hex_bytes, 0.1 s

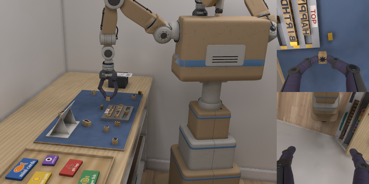R 376 278 1826, 0 100 0, -99 0 -12, 126, tips 0 -74 146, 0 74 147. L -145 560 1449, 0 100 1, -99 -1 16, 15, tips 0 16 146, 0 -16 146. Base. Camera 629, 1 35 94, 100 -2 0

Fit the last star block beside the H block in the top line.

8008008008008008000008008008008008008008967798028008007F6FEE800800800800800800800800800
